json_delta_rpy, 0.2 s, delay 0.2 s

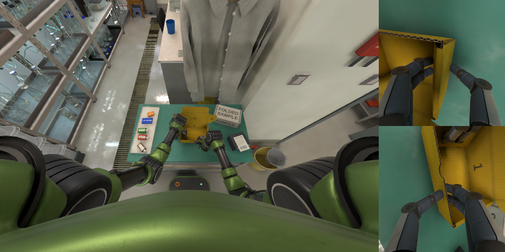R 420 -76 63, 49 26 -83, 87 -14 47, 0, tips 0 -4 142, 12 9 147, -12 9 145. L 484 60 34, -1 -31 -95, 4 95 -31, 30, tips 0 24 146, 12 -23 147, -12 -23 146. Base. Head 0 63. Camera 93 0 967, 45 0 -89, 0 -100 0

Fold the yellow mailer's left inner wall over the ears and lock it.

{"left": {"position": {"x": 1.0, "y": 0.5, "z": -1.7}, "rotation": {"roll": 4.4, "pitch": -0.6, "yaw": 0.0}, "grip": 0.23, "thumb": {"thumb_x": 0.0, "thumb_y": 0.8, "thumb_z": -1.2}}}
